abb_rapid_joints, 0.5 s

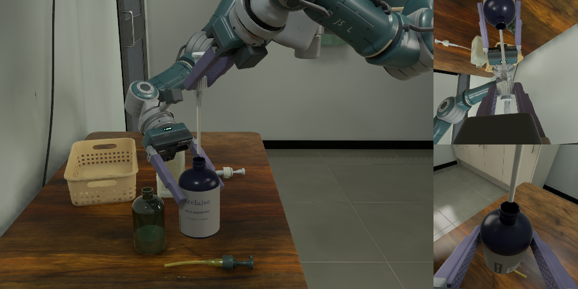R joints 29 11 -24 55 81 -67 91, 391 -9 154, 12 84 -53, 99 -14 0, 70. L joints 51 15 -28 78 81 -93 125, 392 -2 346, -7 -76 -64, 100 -9 0, 26. Torso joints 667. Camera 838 476 482, -67 -66 -35, -70 71 0
T_ROB_R: MoveAbsJ [28.7,11.5,-23.5,55.0,80.7,-67.3,90.9], vmax, fine, tool0;
T_ROB_R: g_MoveTo 70.1;
T_ROB_L: MoveAbsJ [51.0,14.9,-27.9,78.1,80.7,-93.4,124.5], vmax, fine, tool0;
T_ROB_L: g_MoveTo 25.9;
Set_torso [666.8];

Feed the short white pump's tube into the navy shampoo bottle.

T_ROB_R: MoveAbsJ [28.6,11.5,-23.5,55.1,80.7,-67.3,90.9], vmax, fine, tool0;
T_ROB_R: g_MoveTo 60.1;
T_ROB_L: MoveAbsJ [47.9,14.7,-28.7,75.3,79.2,-90.6,119.5], vmax, fine, tool0;
T_ROB_L: g_MoveTo 0.0;
